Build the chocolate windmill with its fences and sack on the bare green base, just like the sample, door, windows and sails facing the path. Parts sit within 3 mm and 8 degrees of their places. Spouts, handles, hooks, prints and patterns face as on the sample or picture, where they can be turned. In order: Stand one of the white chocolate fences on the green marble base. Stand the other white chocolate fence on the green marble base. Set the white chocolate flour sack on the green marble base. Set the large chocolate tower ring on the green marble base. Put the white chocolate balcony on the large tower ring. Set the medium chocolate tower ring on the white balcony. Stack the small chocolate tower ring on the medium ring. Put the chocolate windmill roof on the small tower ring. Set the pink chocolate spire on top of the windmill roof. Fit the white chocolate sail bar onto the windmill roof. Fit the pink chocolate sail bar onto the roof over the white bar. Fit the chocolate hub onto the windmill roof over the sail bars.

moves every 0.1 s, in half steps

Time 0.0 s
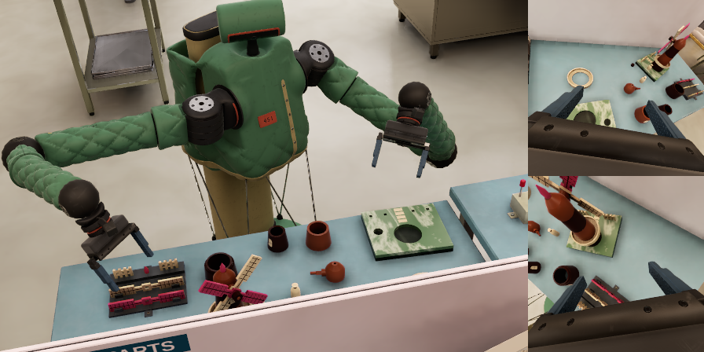C538 R399758497542588477445504417110e303743607 L566754571466557425406487532110e626820680

R501496503 L501498503
R501494503 L501496503
R501488503e503492490 L501490503e497494496
R500482504e502484492 L500480504e497486496
R500474504e502476492 L500472504e497478496
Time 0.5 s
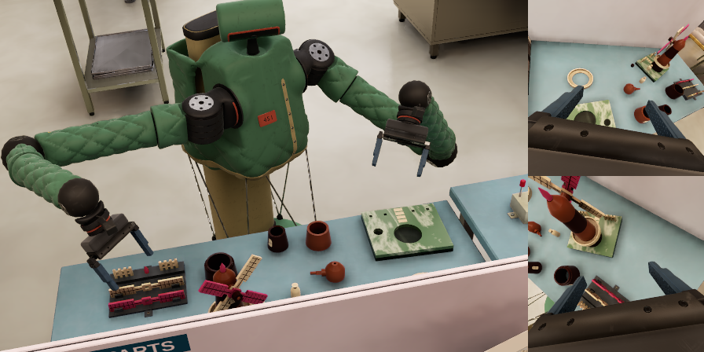C538 R399756497542588477445504417110e303741607 L566753571466557425406487532110e626818680

R500466504e503470490 L500468504e497470496
R501458503e503462490 L501460503e497464496
R501450503e504458489 L501452503e498456495
R501444503e504458489 L501446503e498452492
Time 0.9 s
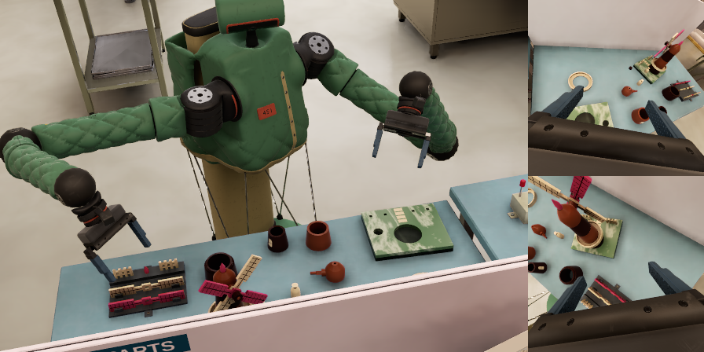C538 R399748497542588477445504417110e303734607 L566745571466557425406487532110e626810680

R499446502e504458489 L501448503e498454492
R499448502e504456489 L499450502e497454494
R500450504e503454490 L498450504e497454496
R500448504e503452490 L500448504e497452496
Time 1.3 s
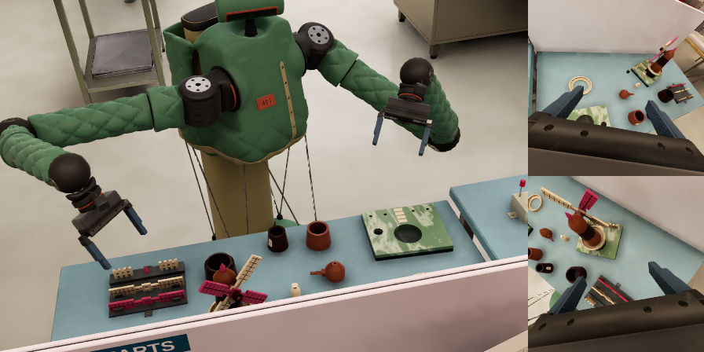C538 R399738497542588477445504417110e303725607 L566734571466557426406487532110e626800679

R500450504e503452490 L502450505e497456496
R501450503e504456489 L501452503e497456496
R501452503e504456489 L501454503e497456496
R501450503e503454490 L501450503e497454496
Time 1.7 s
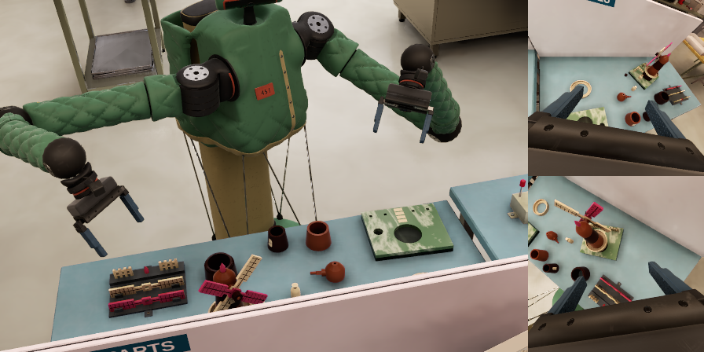C538 R399728497542588477445504417110e303715607 L566725571466557425406487532110e626790679

R500450504e503454490 L500452504e496456495
R500452504e503454490 L500454504e496458495
R501452503e503456490 L500454504e498458495
R501456503e504460489 L501456503e497460496
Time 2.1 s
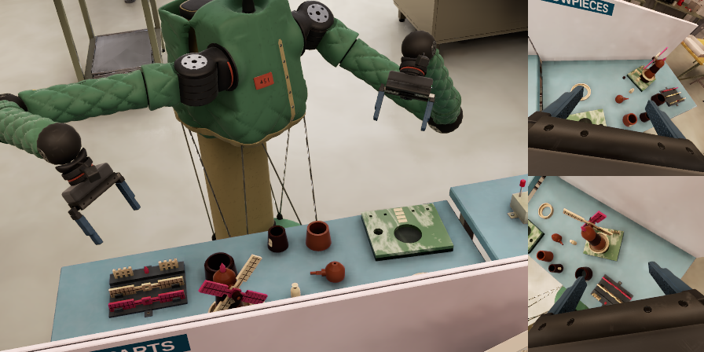C538 R399719497542588477445504417110e303705607 L566715571466557425406487532110e626781680

R501454503e504460489 L501454503e496458495
R500450504e503454490 L499452502e496456495
R500448504e503452490 L500450504e498454495
R500454504e503456490 L500456504e497458496
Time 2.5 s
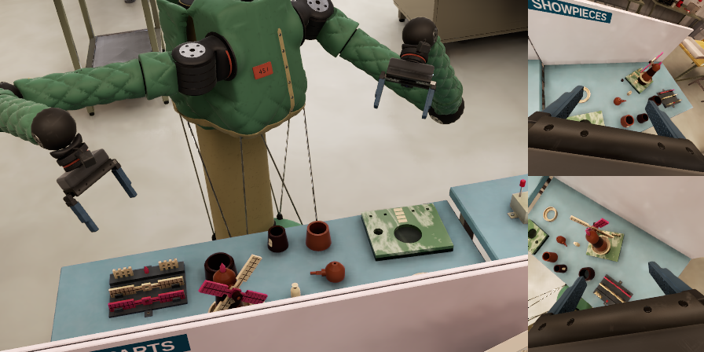C538 R399709497542588477445504417110e303696607 L566706571466557425406487532110e626772679

R501456503e504460489 L500456504e497460496
R501452503e504458489 L501452503e497458494
R501452503e504456489 L501452503e497456494
R500454504e503458490 L501456503e496458495
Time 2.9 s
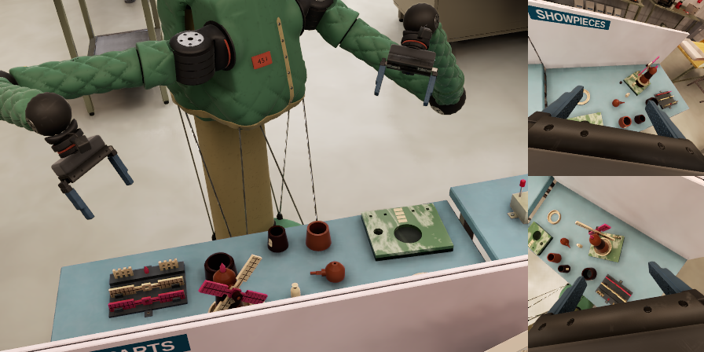C538 R399701497542588477445504417110e303687607 L566697571466557425406487532110e626763679

R500454504e504456489 L500454504e497458496
R500454504e504456489 L500454504e497458496
R500450504e504456489 L500452504e497456494
R501452503e504458489 L500454504e496458495
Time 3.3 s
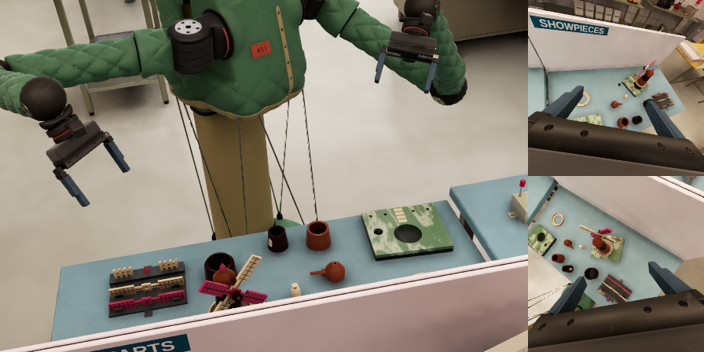C538 R399691497542588477445504417110e303678607 L566688571466557425406487532110e626754680

R501452503e504456489 L500454504e496458495
R501452503e504454489 L501452503e496456495
R500450504e504454489 L501450503e497454494
R500448504e504454489 L500450504e498454495
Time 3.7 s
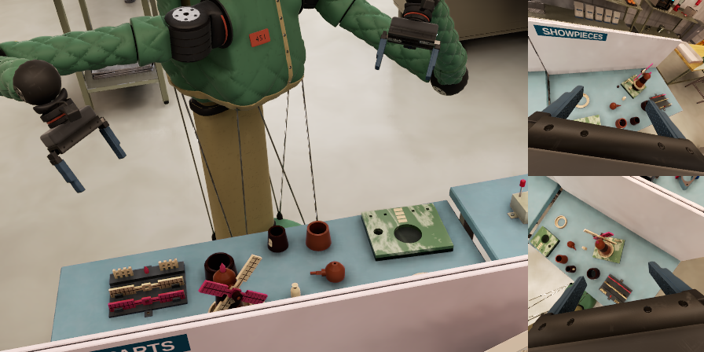C538 R399682497542588477445504417110e303669607 L566679571466557425406487532110e626744680

R500452504e504456489 L500454504e497456496
R500462504e503458490 L502462505e496464500
R502470505e503462490 L501470503e494470499
R501476503e504474489 L501478503e495480497
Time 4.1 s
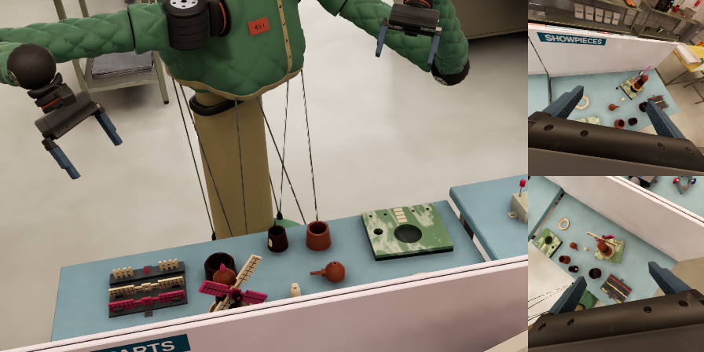C538 R399674497542588477445504417110e303660608 L566671571466557425406487532110e626736681

R501486503e505488487 L500486504e497488494
hold
L501494503
hold
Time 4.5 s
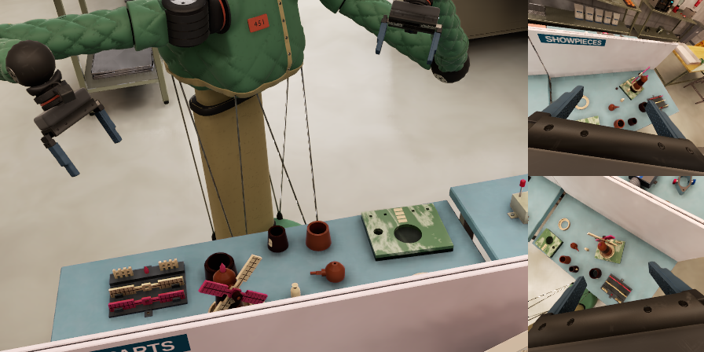C538 R399673497542588477445504417110e303658607 L566670571466558426406487532110e626735681

hold
hold
B500502499
B498509493
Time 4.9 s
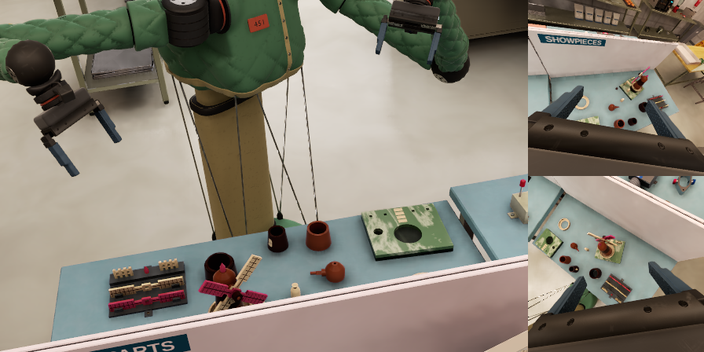C538 R399673497542588477445504417110e303658608 L566670571466558426406487533110e626735681

B495520483
B493532472
B492542463
B490553455
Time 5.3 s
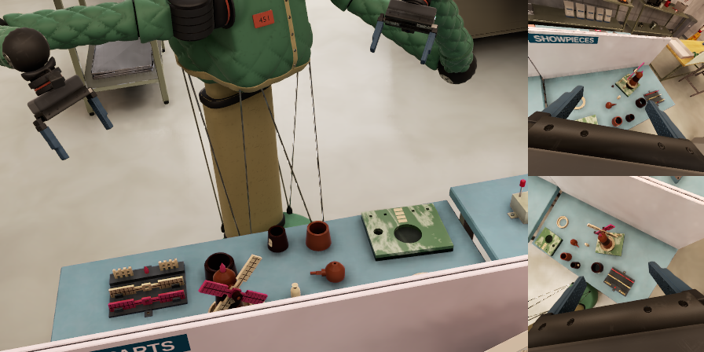C538 R389673515539588473437504422110e303658630 L562670574460558429410487541110e632735679

B489559449
B488563446
B488567443
B488568442
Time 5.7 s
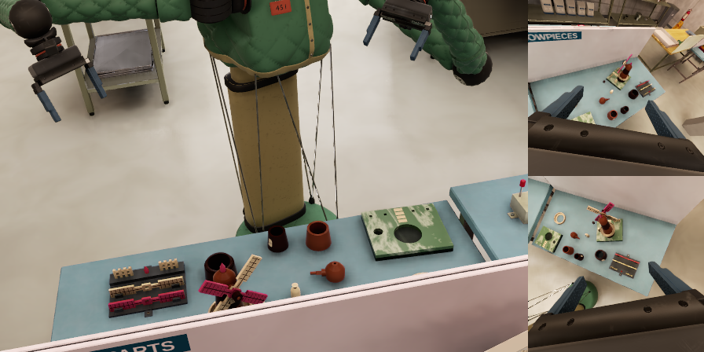C538 R378673550535588467426504433110e310658674 L558670581449558436417487555110e642735673

B488565444
B489559449
B490552455
B491544462
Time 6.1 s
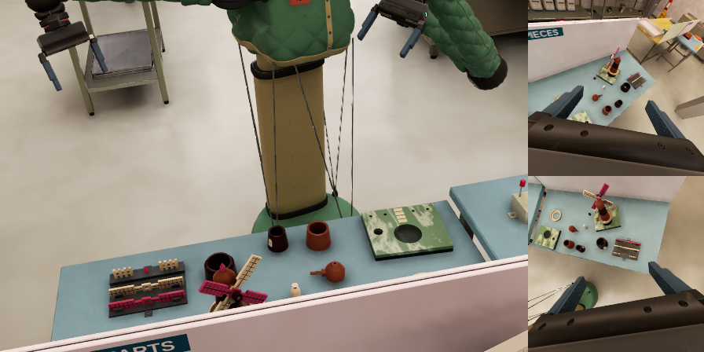C538 R372673582529588462417504444110e323658717 L555669587440557444426487566110e651735665

B493532472
B495522481
hold
hold
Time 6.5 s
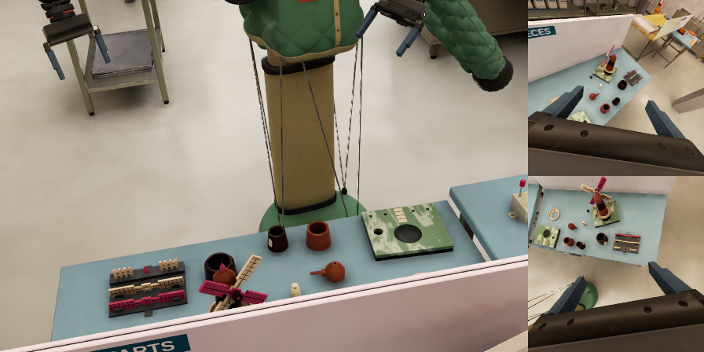C538 R371673592528588461415504448110e330658733 L554669589438557447429487569110e654735662

hold
hold
hold
hold
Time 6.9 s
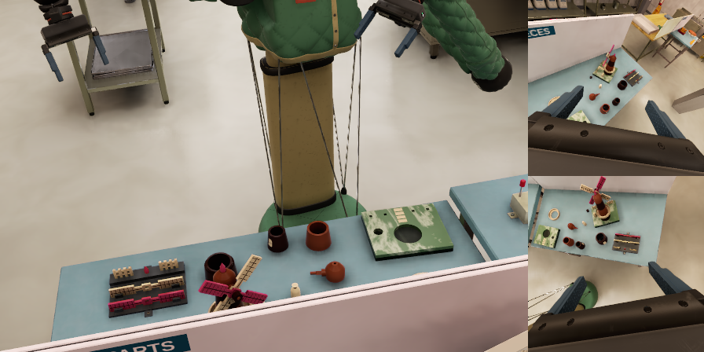C538 R370673592528588461415504448110e330658733 L553670589438558447429487569110e654735663

hold
hold
hold
hold
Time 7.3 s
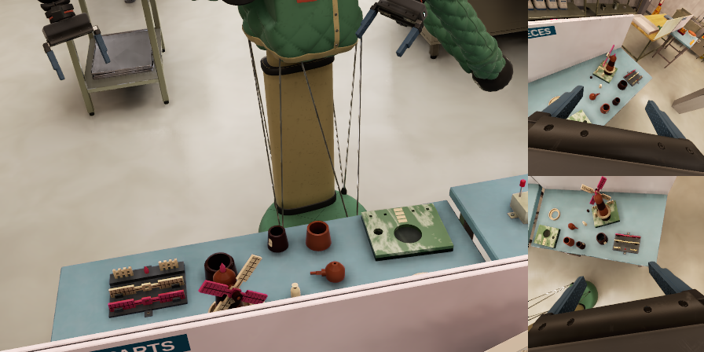C538 R371673592528588461415504448110e330658733 L553670589438557447429487569110e654735663

hold
R504516497500502500500
R506538489500504500500
R503566479501506503500
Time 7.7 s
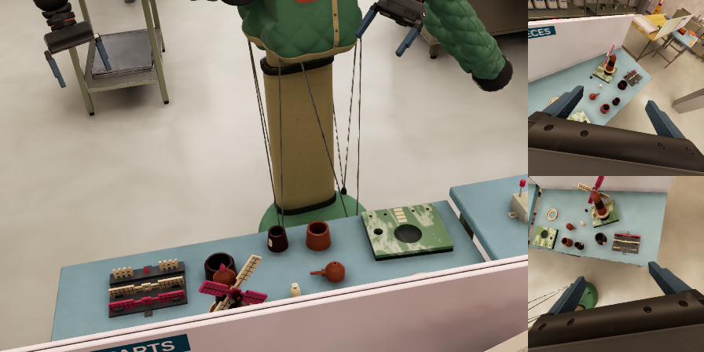C538 R371679590527588461414504450110e330658733 L553669589438557447429487569110e654735663

R501586469501508503500
R501600464504510502500e498504458
R500604462504510502500e497508455
R500606462501510503500e498506453
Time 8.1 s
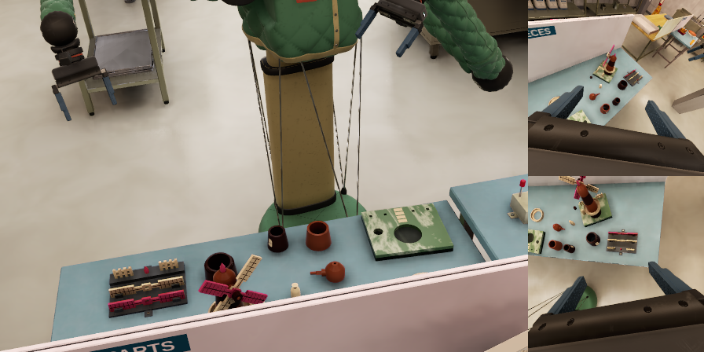C538 R371700581523589461411504455110e330658728 L553670589438558447429487569110e654735663

R501606464501510503461e499508447
R503604465501512503500
R504600463501510503500
R502606462503510504500
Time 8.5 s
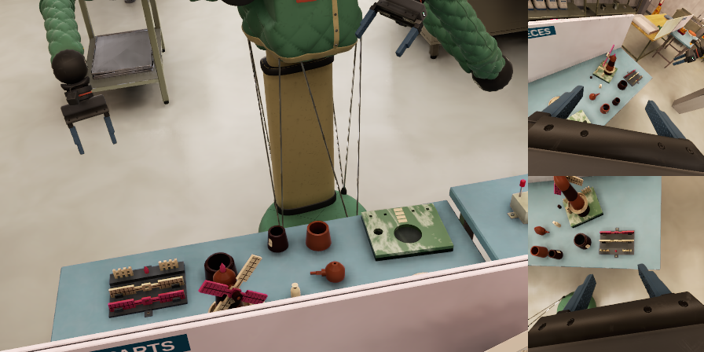C538 R371723573519590461408503462071e330658719 L553669589438557447429487569110e654735663

R500606462504510502500
R502606462502512501500
R500606462501512503500e506532426
R501606464501510503500
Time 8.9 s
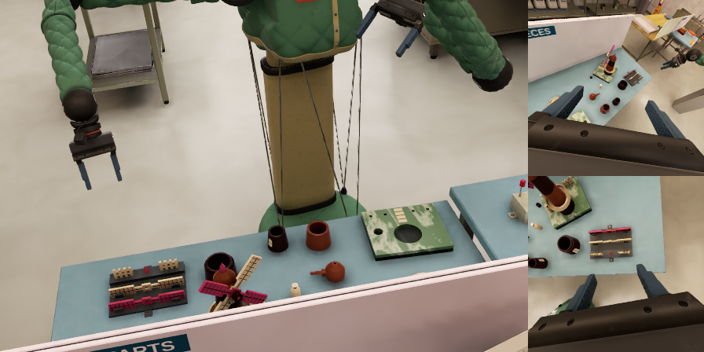C538 R371746565515591461405503470071e331662706 L553670589438558447429487569110e654735663

R501600464501510503500
R500606466503510504500
R503606465503510504500
R503606465501510503500
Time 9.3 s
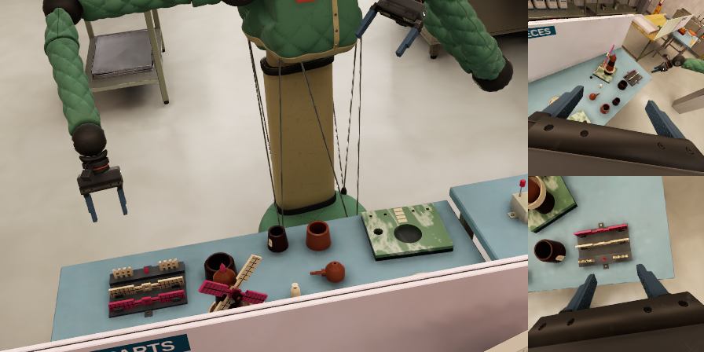C538 R371769557511592462403501476071e333667692 L553669589438558447429487569110e654735663

R503604465501510503500
R501600469501510503500
R502590471501510503500
R502568480501508503500
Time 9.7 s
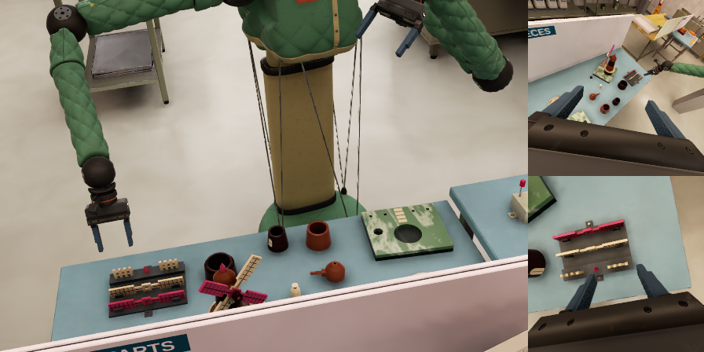C538 R372790550507593463401500483071e337675679 L553670589438558447429487569110e654735663

R502546488
R500522496500502500500
hold
hold
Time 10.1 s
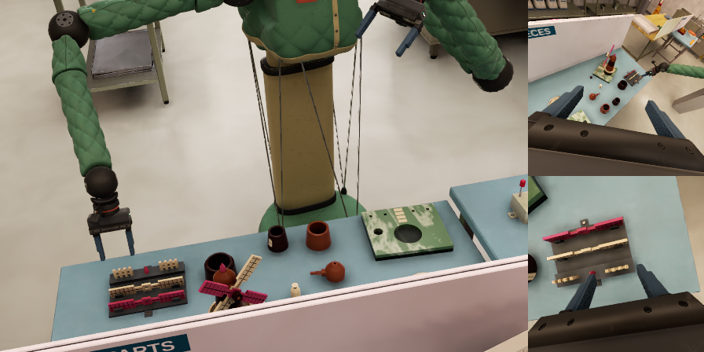C538 R371795548506593463401500484071e339678675 L553669589438557447429487569110e654735663

hold
R502496501
hold
R504494502
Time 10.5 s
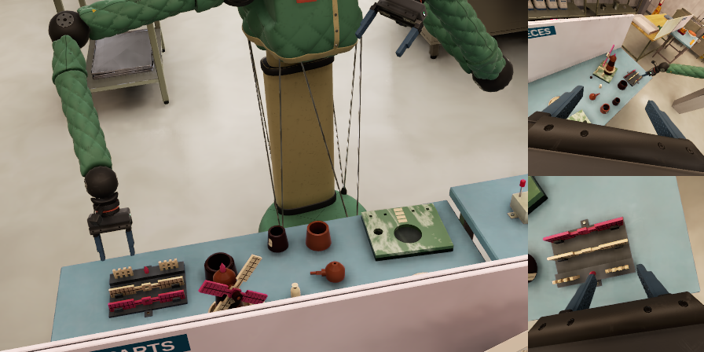C538 R372795548506593463401500484071e339678674 L553670589438558447429487569110e654735663

hold
R503492504
hold
hold
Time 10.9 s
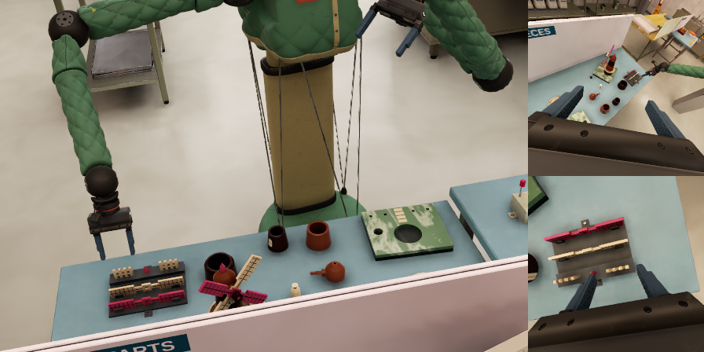C538 R372794548506593463401500484071e339678675 L553669589438557447429487569110e654735663

hold
R502510501
R502524496499502502500
R503542495
R505550491
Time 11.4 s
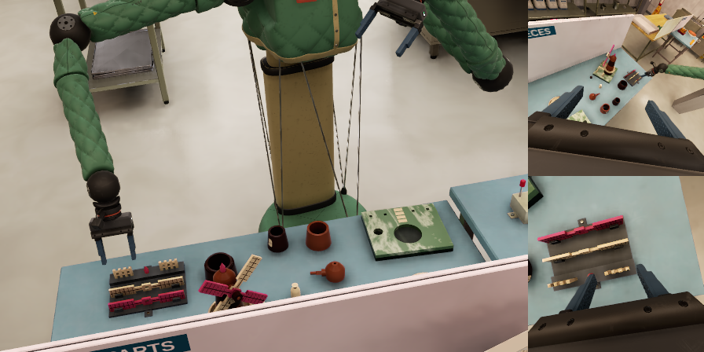C538 R372800547505593463401500485071e340680672 L553669589438557447429487569110e654735663

R502550492
R504544493
R502528496
R503514499
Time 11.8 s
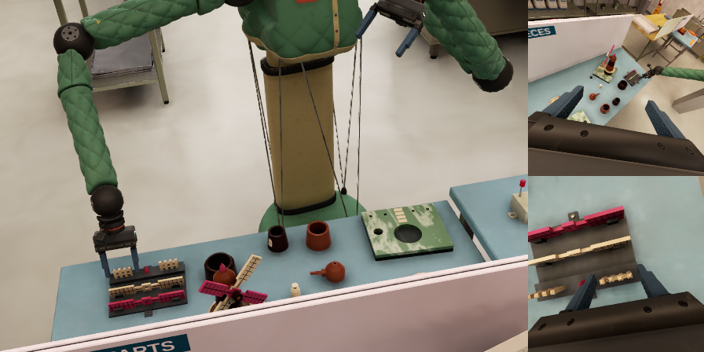C538 R372810545505593463401500485071e343685667 L553670589438558447429487569110e654735663

R501502503
R501498503
hold
R501496503500500500478
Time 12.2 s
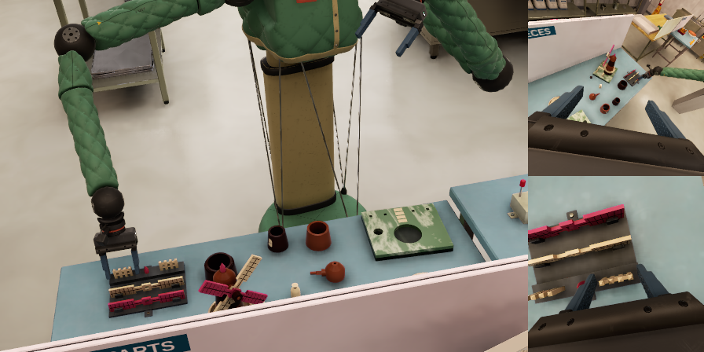C538 R372811545505593463401500485071e343685667 L553669589438557447429487569110e654735663

hold
hold
hold
hold
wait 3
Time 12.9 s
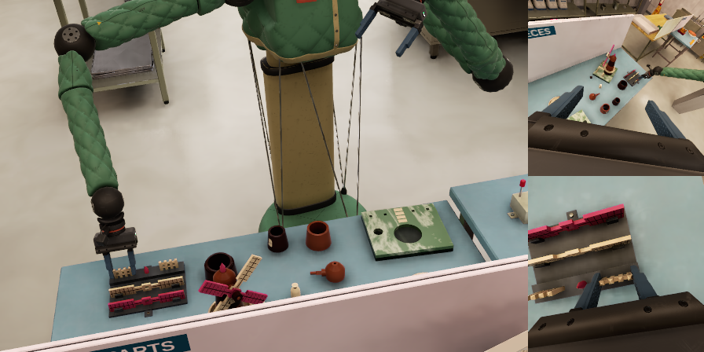C538 R372811545505593463401500485051e343685667 L553669589438557447429487569110e654735663

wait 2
R503488504
R503480504
R503472504
R505466507
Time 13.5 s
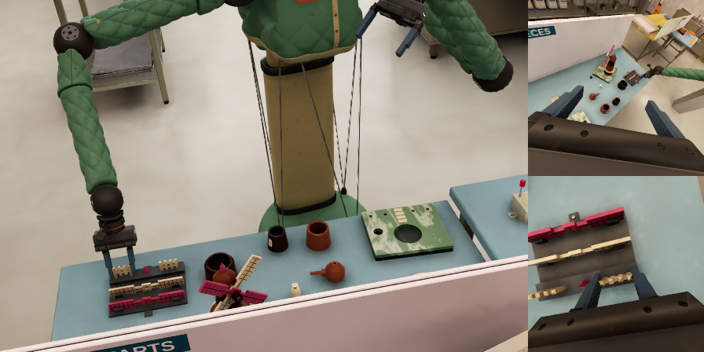C538 R372808545505593463401500485051e343684668 L553670589438557447429487569110e654735663

R517454514
R532444524
R553436536
R572434544500502500500
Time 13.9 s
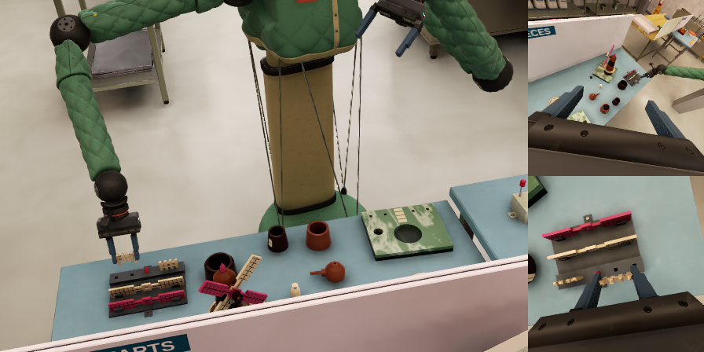C538 R378798550505593463401500485051e340679673 L553669589438557447429487569110e654735663

R587438545
R598448546
R601460544
R607466542
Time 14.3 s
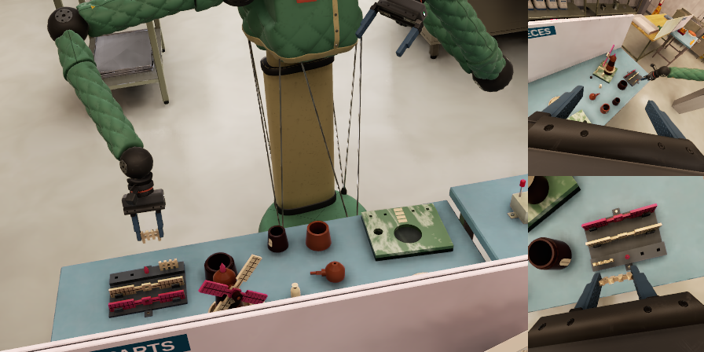C538 R397787559505593462401499486051e338676677 L553669589438557447429487569110e654735663

R608476541
R610478540500502500500
R611484538e518516455
R612488536e523522449
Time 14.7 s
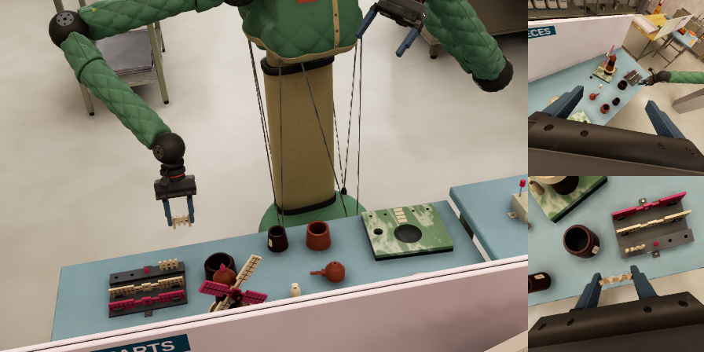C538 R418783567504593462401499487051e340678673 L553670589438557447429487569110e654735663

R622488535e527528442
R621494537e532534438
R612498533e535532435
R616500534501502498500e540538431
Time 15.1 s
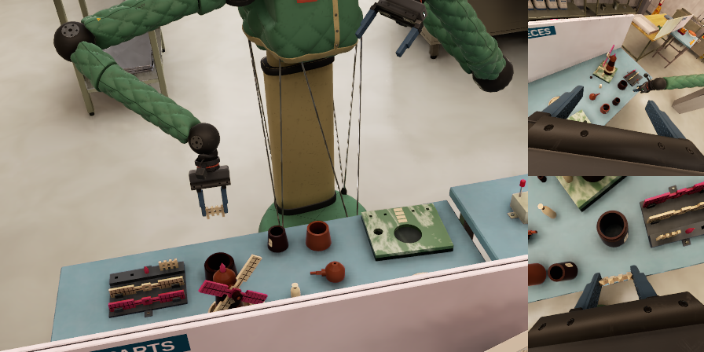C538 R443783574504593462401499487051e345683662 L553670589438557447429487569110e654735663

R613500530
R615504531
R616506529
R616508529e567546418
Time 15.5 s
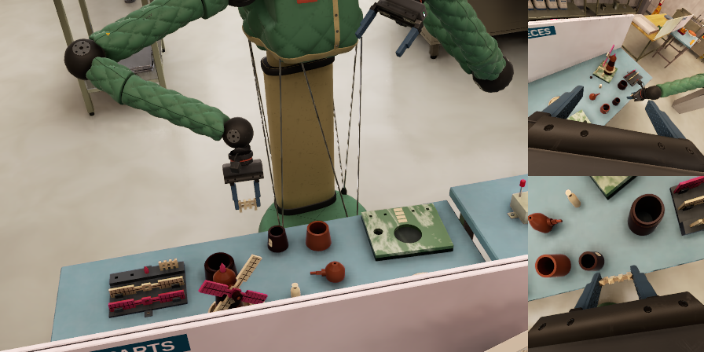C538 R466784579505593463401500488051e354692649 L553669589438558447429487569110e654735662

R615510526
R612510525500502500500
R613514527
R616512525e591554424
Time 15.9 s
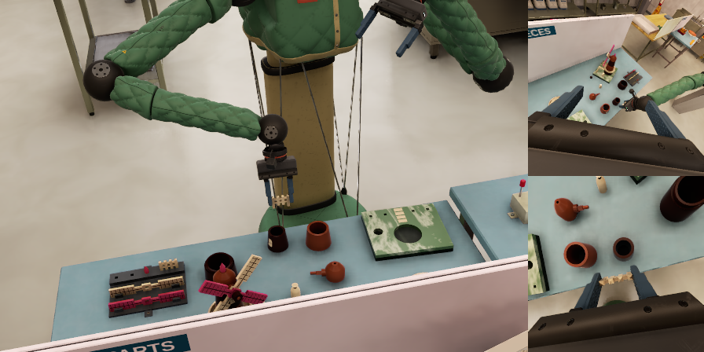C538 R490787585504593463401500489051e370702634 L553670589438558447429487569110e654734662

R614514521e594548428
R612516520e600550434
R614518521e606554439
R615520519500502500500e609552443
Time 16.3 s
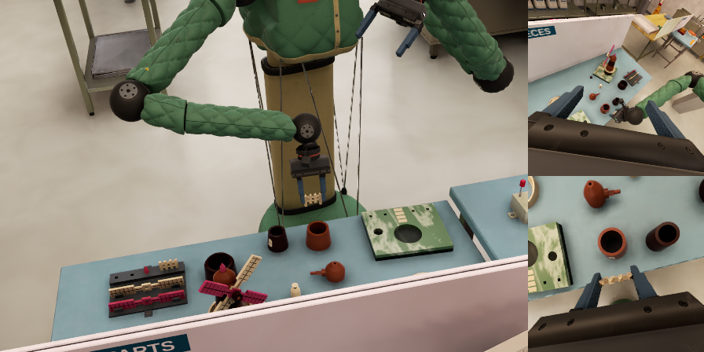C538 R514791589504593463401500489051e389713621 L553670589438558447429487569110e654734662

R612520516e609550450
R613522514e613548457
R614526512e615546460
R610528507e616544467
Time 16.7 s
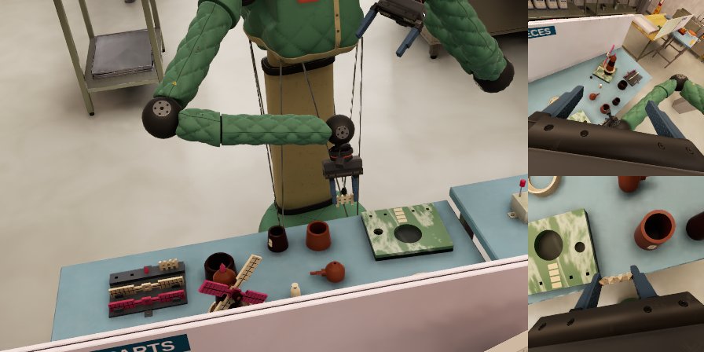C538 R537796591504593463400500490051e411722612 L553669589438557447429487569110e654734662

R604528502498502499500e607542474
R594526499e599534481
R571520495
R546512495
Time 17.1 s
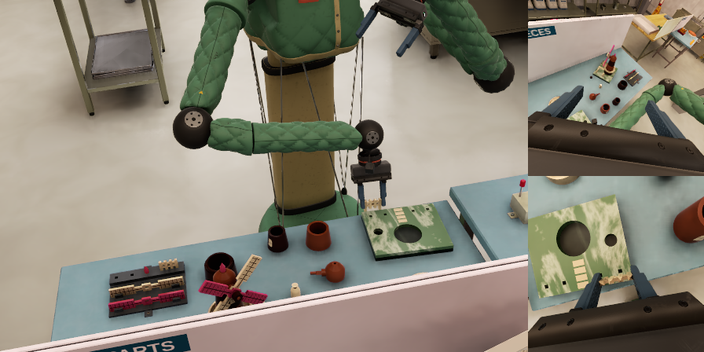C538 R556802591503593463400500491051e430729608 L554669589438557447429487569110e654734662

R522506498
R506500501
hold
hold
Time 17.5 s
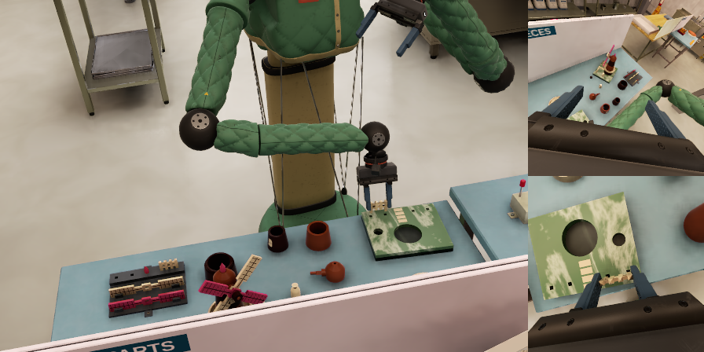C538 R559803591503593462400500491051e433730608 L554669589438557447429487569110e654734662

hold
hold
R500498500
hold
R499498502
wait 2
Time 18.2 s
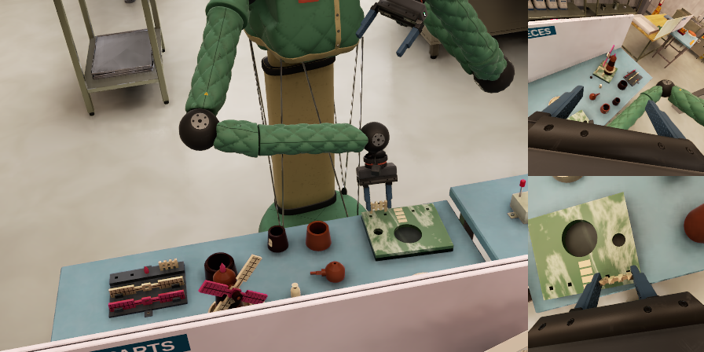C538 R559803590504593462400500491051e433730608 L554670589438557447429487569110e654734662

R499504502
R497508501
R497512501
R499512502
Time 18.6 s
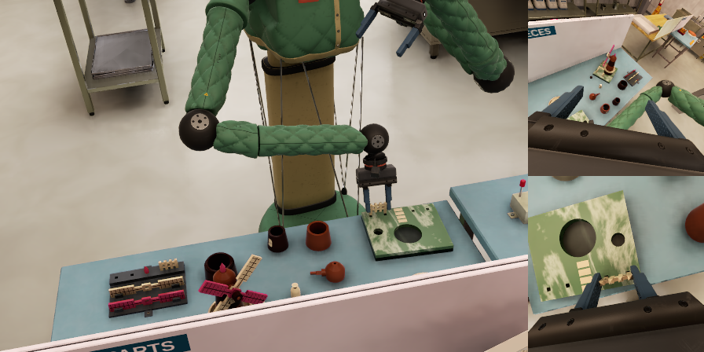C538 R559805590504593462400500491051e433731608 L554669589438557447429487569110e654734662

R499510502
R500504500
R500502500
R501502503
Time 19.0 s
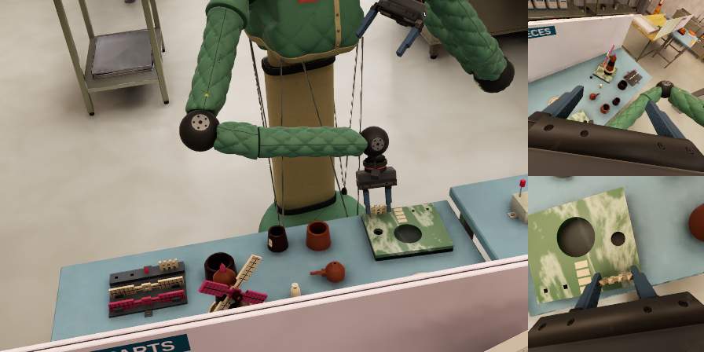C538 R559807590504593462400500491051e433732608 L554669589438557447429487569110e654734662

R500498504
hold
R496496503
hold
